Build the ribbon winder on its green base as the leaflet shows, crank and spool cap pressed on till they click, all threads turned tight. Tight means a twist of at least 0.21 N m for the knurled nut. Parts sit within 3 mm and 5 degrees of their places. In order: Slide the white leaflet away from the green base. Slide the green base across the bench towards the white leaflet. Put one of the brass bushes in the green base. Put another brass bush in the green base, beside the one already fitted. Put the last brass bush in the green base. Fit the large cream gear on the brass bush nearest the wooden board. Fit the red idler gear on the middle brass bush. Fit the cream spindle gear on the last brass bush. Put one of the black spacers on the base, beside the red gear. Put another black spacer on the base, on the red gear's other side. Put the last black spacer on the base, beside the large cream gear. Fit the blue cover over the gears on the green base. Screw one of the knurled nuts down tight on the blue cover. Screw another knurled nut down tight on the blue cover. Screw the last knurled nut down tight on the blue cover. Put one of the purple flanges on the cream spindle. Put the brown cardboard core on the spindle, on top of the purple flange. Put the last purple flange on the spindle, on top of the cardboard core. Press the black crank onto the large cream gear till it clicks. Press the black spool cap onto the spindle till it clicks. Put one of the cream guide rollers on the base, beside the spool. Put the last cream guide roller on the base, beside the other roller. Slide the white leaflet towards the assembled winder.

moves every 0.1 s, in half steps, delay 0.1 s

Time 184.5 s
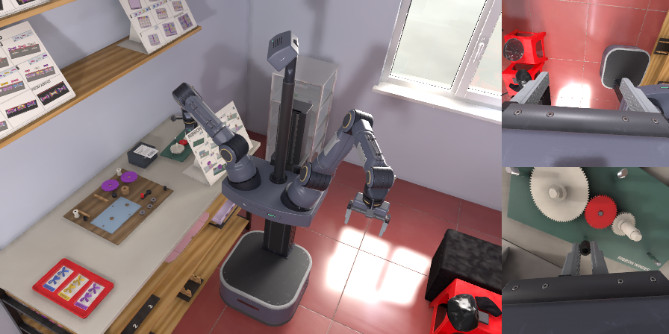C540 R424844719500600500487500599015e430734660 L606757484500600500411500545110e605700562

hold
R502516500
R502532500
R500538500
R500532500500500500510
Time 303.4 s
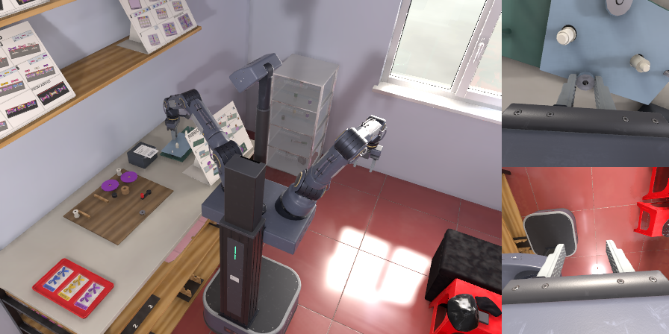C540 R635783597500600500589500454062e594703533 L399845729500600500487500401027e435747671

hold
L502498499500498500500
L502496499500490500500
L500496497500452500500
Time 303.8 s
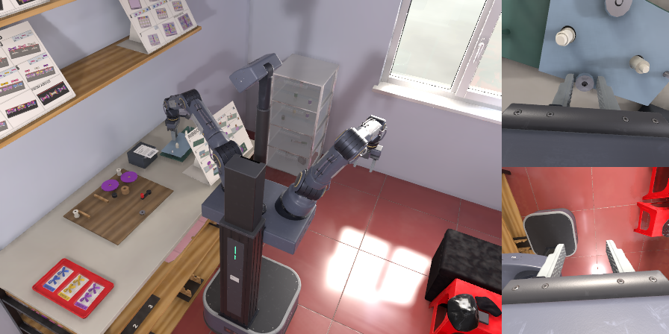C540 R635783597500600500589500454062e594703533 L400846728500600500490500400035e435747671

L500498497500410500500
L502498499500388500500
L499498498500382500500
L499498498500384500500
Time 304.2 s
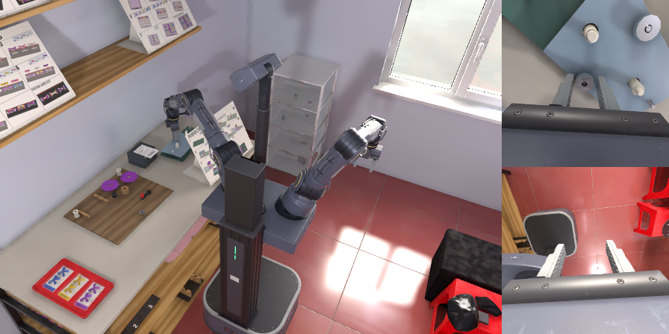C540 R635783597500600500589500454062e594703533 L400846728500600500551500414035e438747673

L500498497500384500500
L502496499500382500500
L500496497500384500500
L500498497500384500500
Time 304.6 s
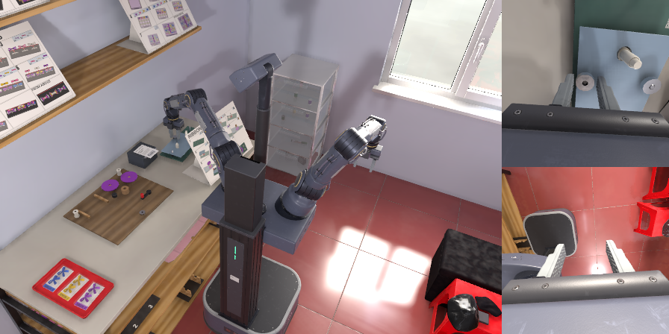C540 R635783597500600500589500454062e594703533 L400845728500600500598500482035e442747675

L500500497500382500500
L502498499500384500500
L500498497500384500500
L500498497500382500500
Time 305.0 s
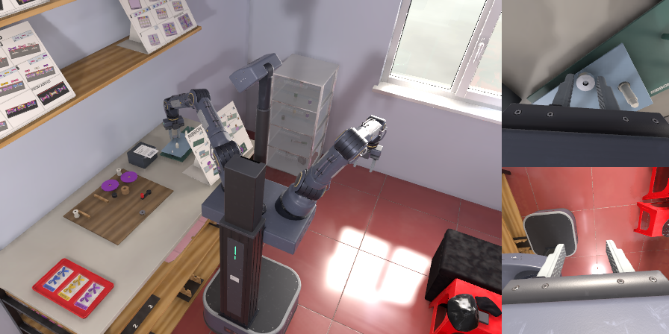C540 R635783597500600500589500454062e594703533 L400846728500600500570500571035e446748678

L500498497500384500500
L502496499500382500500
L500498497500382500500
L499498498500384500500
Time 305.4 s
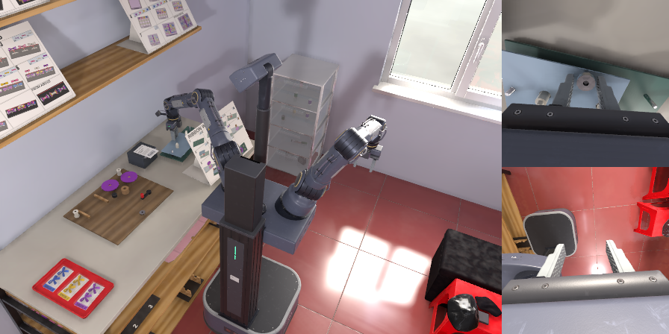C540 R635783597500600500589500454062e594703533 L400845728500600500503500600035e449750680

L499498498500384500500
L500498497500386500500
L500498497500384500500e522512513
L500498497500384500500
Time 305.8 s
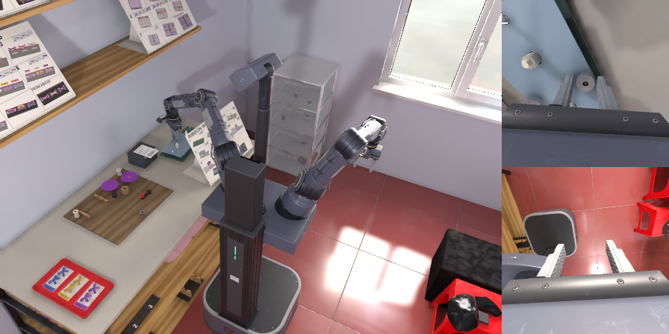C540 R635783597500600500589500454062e594703533 L400846728501600499427501568035e453752683

L502498499501390502484
L500498497500430500500
L500498497500474500500
L499498498
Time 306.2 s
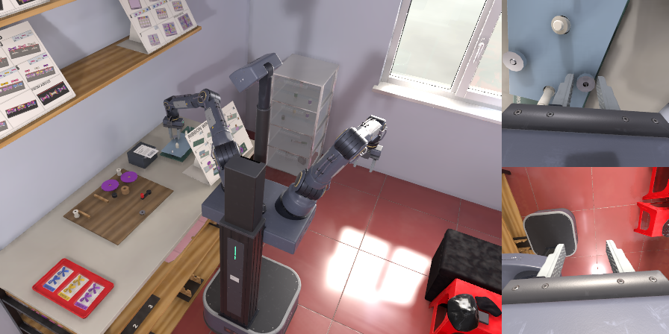C540 R635783597500600500589500454062e594703533 L400845728500600500401500512035e455753684

hold
hold
L502498499500508500500
L502498499500548500500
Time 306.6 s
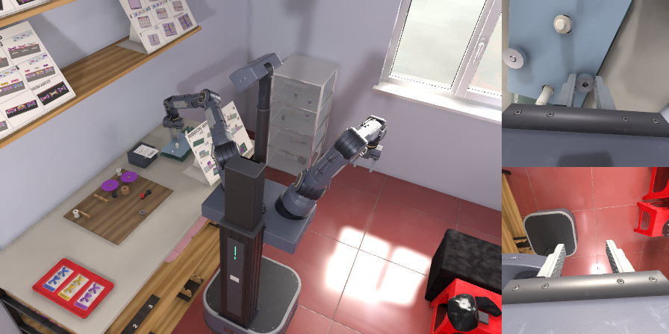C540 R635783597500600500589500454062e594703534 L400846728500600499401500514027e455753684

L502498499503590500500
L502498499502612499500
L502498499500618500500
L502498499500618500500
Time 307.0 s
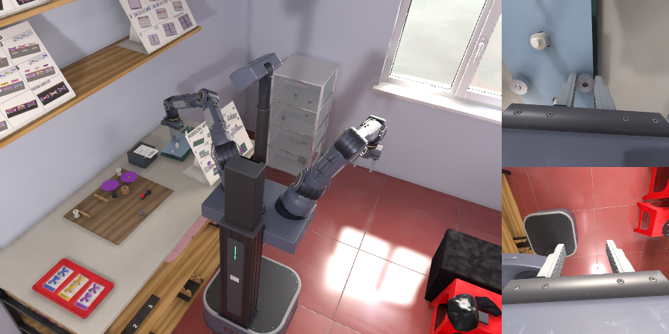C540 R635783597500600500589500454062e594703534 L399846728500600500436500576027e452751682

L503498498502618499500
L503498498502618499500
L503498498500618500500e487494492
L505498496500618500500
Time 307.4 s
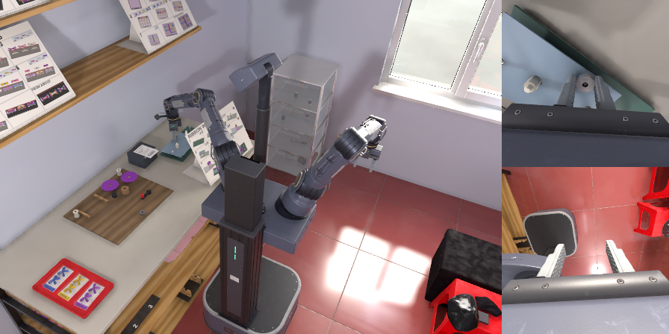C540 R635783597500600500589500454062e594703534 L399846729500600500505500600027e449749680

L504498495499618498500
L504498495499618498500
L504498495499618498500
L504498495500618500500
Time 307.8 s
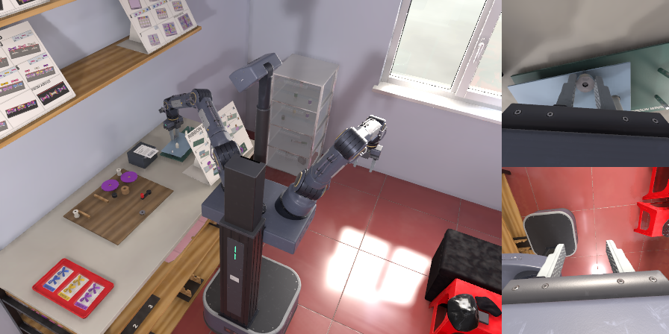C540 R635783597500600500589500454062e594703534 L400846729500600500579500561027e445748678

L502498493500618500500
L502498493500616500500
L501498494498618501500
L501498494498616501500
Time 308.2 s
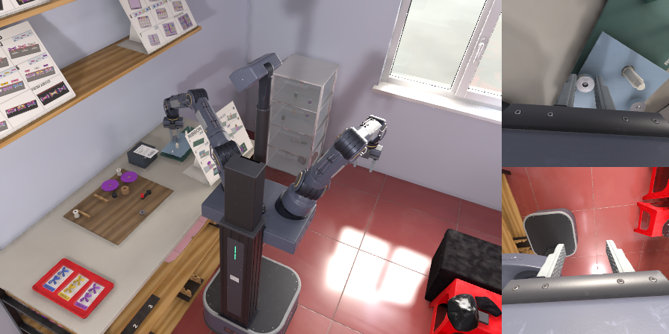C540 R635783597500600500589500454062e594703533 L400846729500600501598500480027e441747675

L501498494500616500500
L500498493500616500500
L498498494500616500500
L499498496500618500500
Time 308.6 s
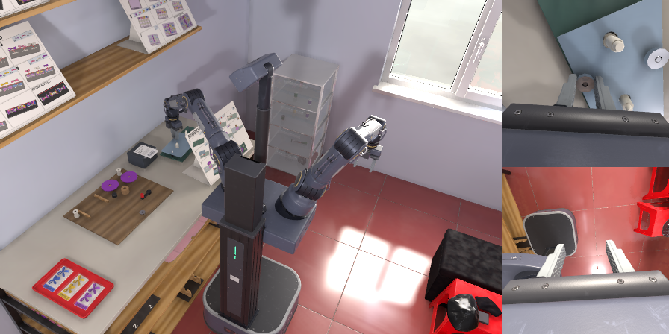C540 R635783597500600500589500454062e594703533 L400846729500600500549500413027e436747672

L499498496501608502500
L499498496500568500500
hold
hold
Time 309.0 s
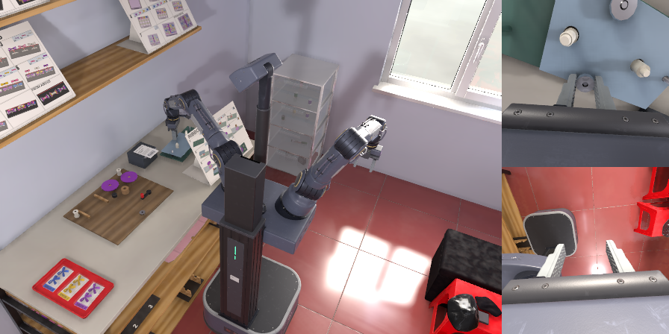C540 R635783597500600500589500454062e594703533 L400846728501600500488500401027e434747670

hold
L498498497501500502510
L498498497501500502508
hold
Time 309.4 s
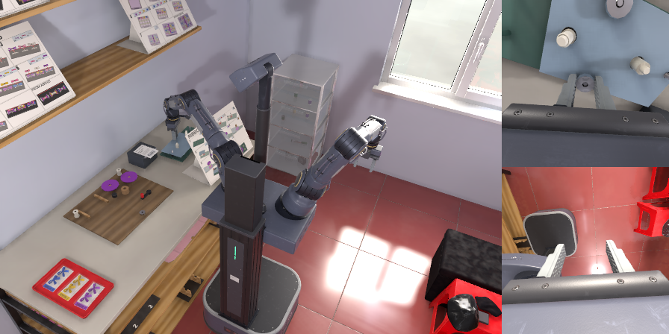C540 R635783597500600500589500454062e594703533 L400846728500600500488500401027e434747670

hold
L498498497500498500500
L502496499
L502498499500474500500
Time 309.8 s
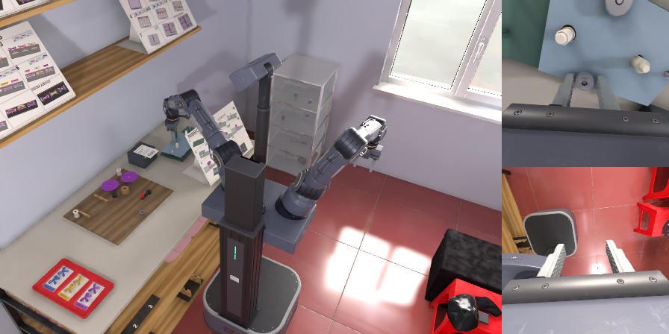C540 R635783597500600500589500454062e594703534 L399846728500600500488500401035e434747670

L502498499500428500500e519498513
L502498499500396500500
L502496499500384500500
L500498497500384500500
